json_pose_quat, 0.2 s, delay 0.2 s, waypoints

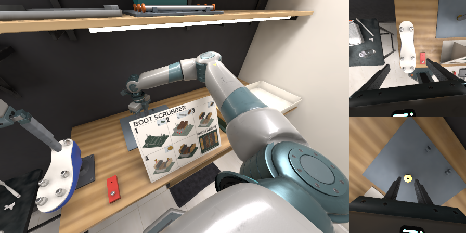R 648 -178 58, 0 0 -100, 50 -87 0, 47. L 469 202 289, 0 0 -100, 0 -100 0, 128. Base. Camera 124 -46 588, 59 -41 -69, -57 -83 0
{"right": {"position": [0.648, -0.178, 0.058], "rotation": [0.002, 0.966, 0.259, -0.001], "gripper": 0.047}, "left": {"position": [0.469, 0.202, 0.289], "rotation": [0.000, -1.000, 0.000, 0.001], "gripper": 0.128}, "base": [0.000, 0.000, 0.000]}

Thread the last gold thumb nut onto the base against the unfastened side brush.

{"right": {"position": [0.650, -0.178, 0.034], "rotation": [0.004, 0.966, 0.258, -0.002]}, "left": {"rotation": [0.000, -1.000, 0.000, 0.000]}}
